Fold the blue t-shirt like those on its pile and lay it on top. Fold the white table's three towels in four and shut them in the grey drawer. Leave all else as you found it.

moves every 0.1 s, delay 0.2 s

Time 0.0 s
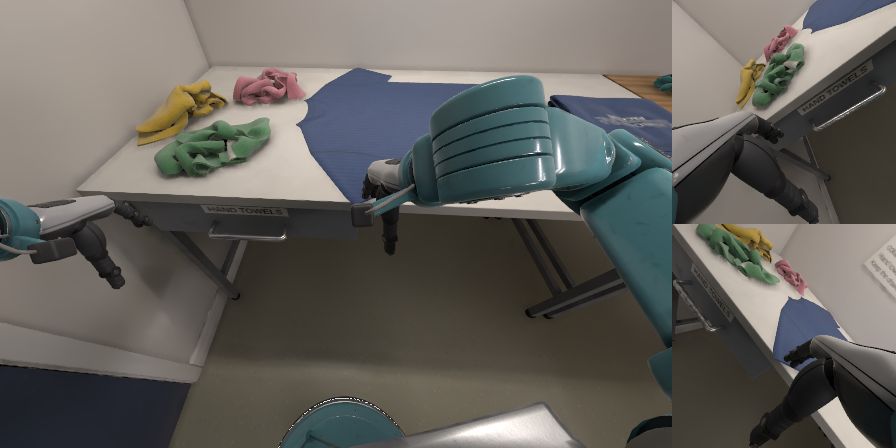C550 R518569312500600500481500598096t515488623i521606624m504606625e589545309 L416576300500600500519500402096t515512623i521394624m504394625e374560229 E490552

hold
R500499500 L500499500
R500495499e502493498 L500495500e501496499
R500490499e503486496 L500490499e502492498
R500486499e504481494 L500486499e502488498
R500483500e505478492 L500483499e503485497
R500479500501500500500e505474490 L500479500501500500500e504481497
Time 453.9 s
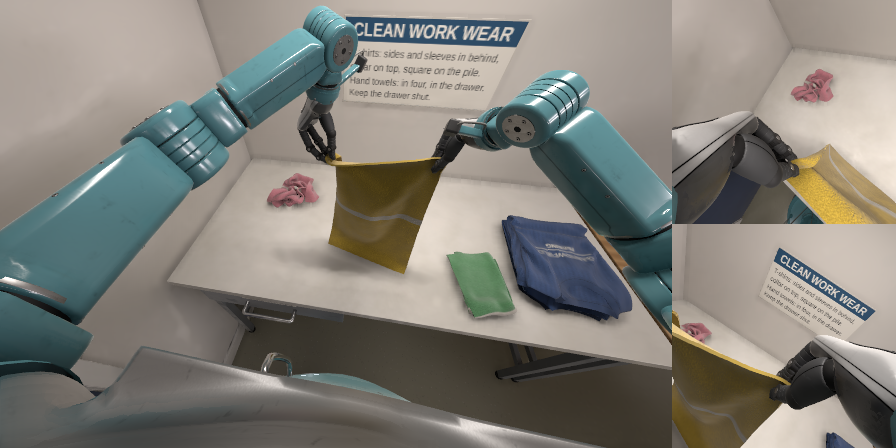C548 R556572360481597515517488598000t515537625i521547625m504548626e607559280 L495573370535592482582461459000t516465624i522451625m505452626e448538320 E510550

R497487480498500500500 L495489480495496496500e481489500
R496489480497499500500 L496491480495496496500e481491499
R496490480 L496492480494496496500e484493499
R496493479497500500500 L495494480494496496500e483497498
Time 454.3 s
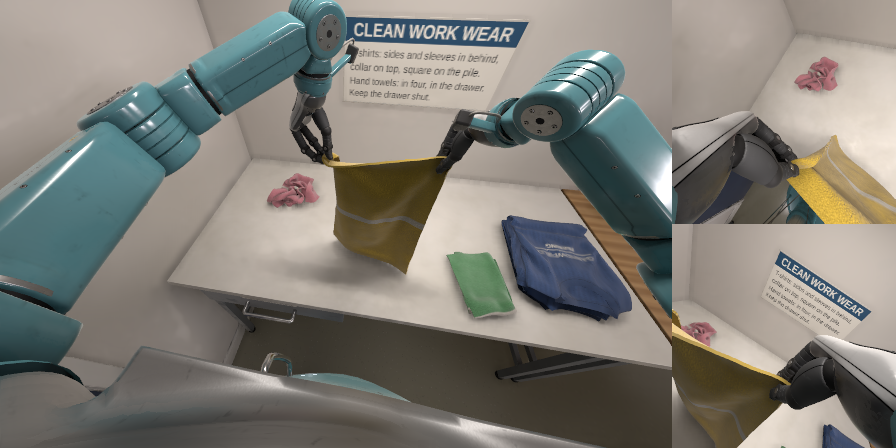C548 R555566351481597512517491598000t515537625i521547625m504548626e609557279 L493568361542588478582453466000t516465624i522451625m505452626e440533320 E510550

R497496479 L495497479495497496500e481495498
R496498479498500500500 L496499479496498497500e481494497
R496500479498500500500 L496500479496498498500e484494497
R496500479498500501500 L496500479496498499500e486492497
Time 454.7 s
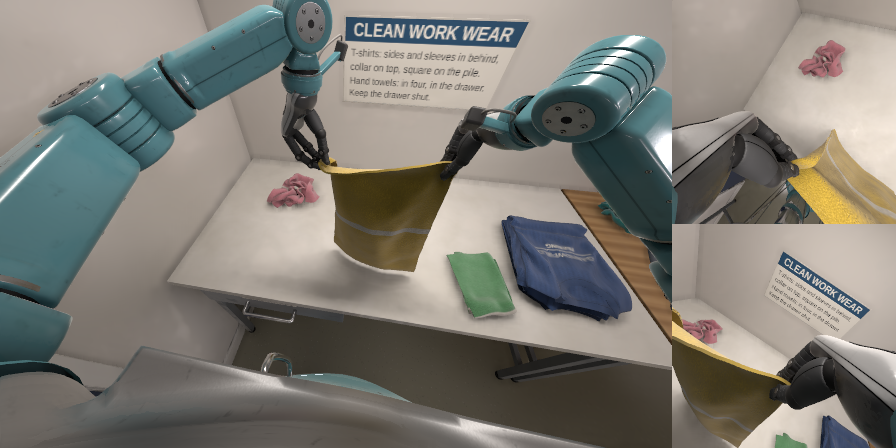C548 R553563342481598509517494598000t515537625i521547625m504548626e611556278 L492565352548584474580447474000t516465624i522451625m505452626e432530319 E510550

R496501478497500501500 L495502478496499500500e486491497
R496501478 L496503478497499500500e486492497
R496500479498500500500e506496497 L496503479497499500500e486492496
R496501478498500500500e509490495 L496505478497499499500e486491495
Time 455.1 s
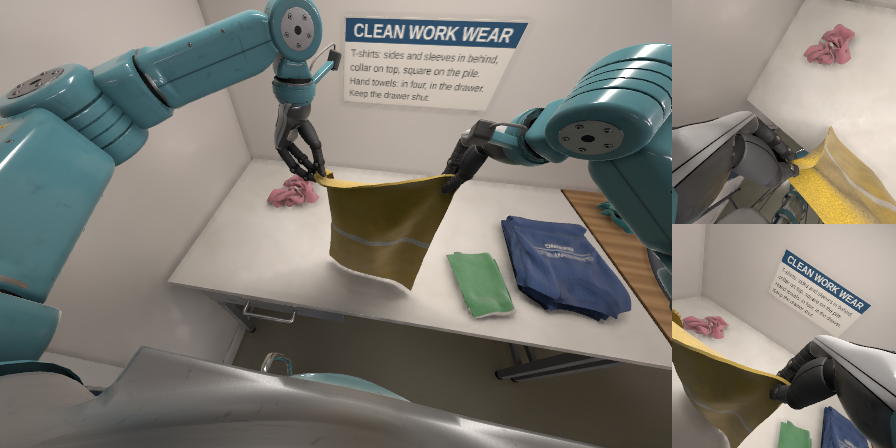C548 R552563333480598507517497599000t515537625i521547625m504548626e612556277 L490566343549582472580444479000t516465624i522451625m505452626e425528318 E510550

R497502478498500500500e510488494 L495507478497498499500e487492495
R497501482e508489495 L496505482497499500500e490493496
R498501487498500500500e507492496 L497505487e494496496
R499501494 L499503494499500500500e498498499
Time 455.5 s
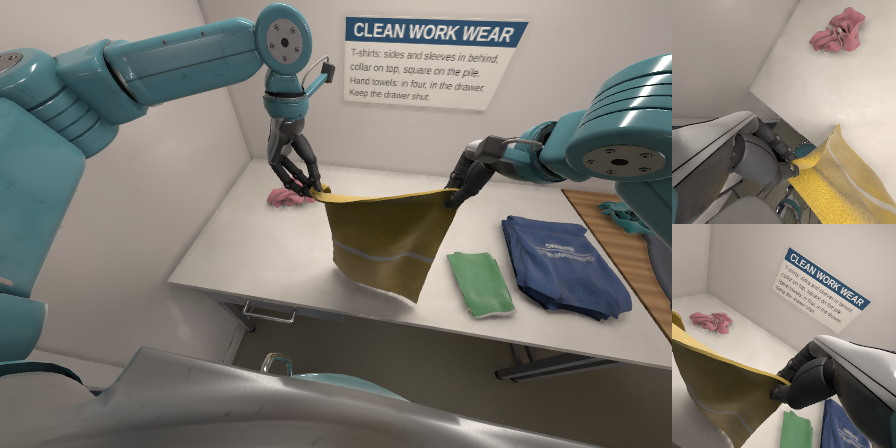C548 R550564323480598505517498599000t515537625i521547625m504548626e616553274 L488568334551581470580443483000t516465624i522451625m505452626e419524316 E510550

L500501498
R500500500
hold
hold
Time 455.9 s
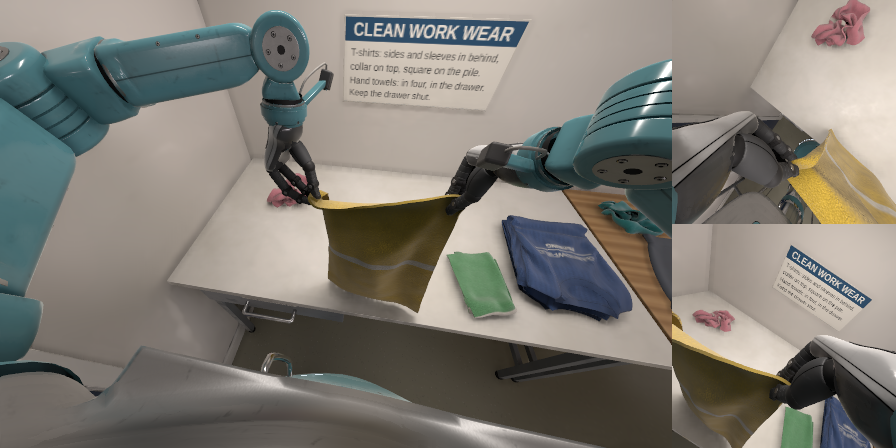C548 R550564321480598504517500599000t515537625i521547625m504548626e617551274 L488569331551580469580443483000t516465624i522451625m505452626e418523315 E510550

hold
hold
hold
hold
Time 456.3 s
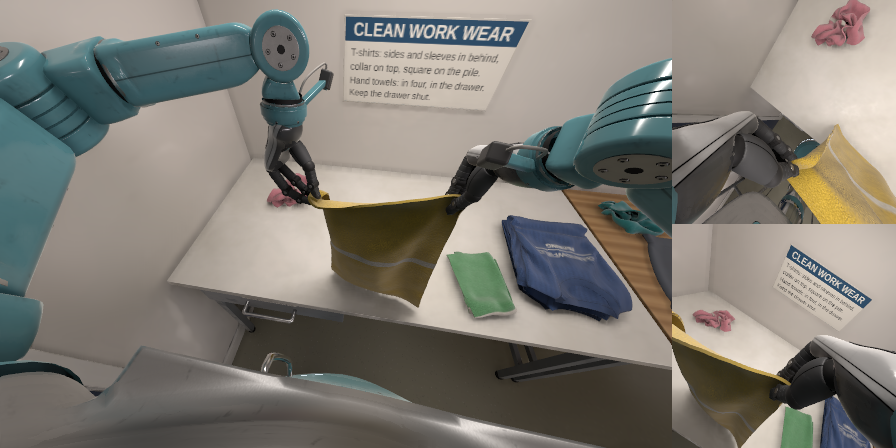C548 R550564321480598504517500599000t515537625i521547625m504548626e617551274 L488569331551580469580443483000t516465624i522451625m505452626e418523315 E510550

hold
hold
hold
hold
